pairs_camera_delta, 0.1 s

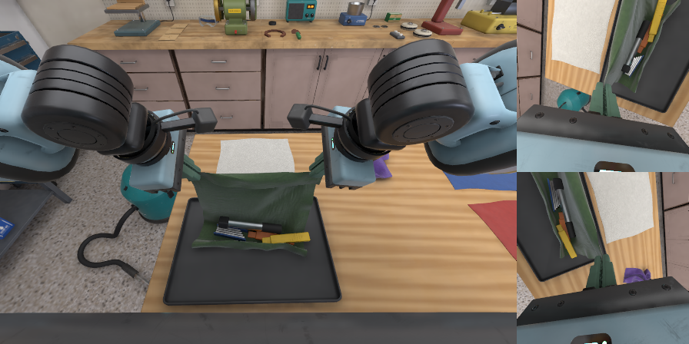R 111 -4 381, -16 32 93, 4 -94 33, 2. L -125 2 380, 17 32 93, 3 94 -33, 3. Base. Head 0 49. Camera 1358, 0 -66 -75

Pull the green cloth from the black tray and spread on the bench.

R: position x=+0 y=-8 z=-8 rotation rx=+2.5 ry=-0.8 rz=+0.7 grip=-2 | L: position x=+0 y=-7 z=-8 rotation rx=+2.5 ry=+0.8 rz=-0.7 grip=+3
